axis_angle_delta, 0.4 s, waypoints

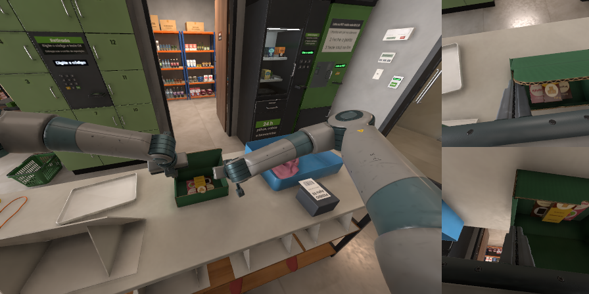R 671 -115 112, 73 7 -68, -9 100 1, 2. L 641 106 155, 50 6 -87, 13 -99 1, 2. Base. Camera 143 -15 620, 82 -14 -56, -17 -99 0

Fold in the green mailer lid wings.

right position: -0.7 0.1 -1.5; rotation: 0.13 -0.99 -0.06 8.3; gripper: 0.0
left position: -1.3 -0.2 -1.7; rotation: 0.06 -1.00 0.00 8.7; gripper: 0.0
base: 0.0 0.0 0.0
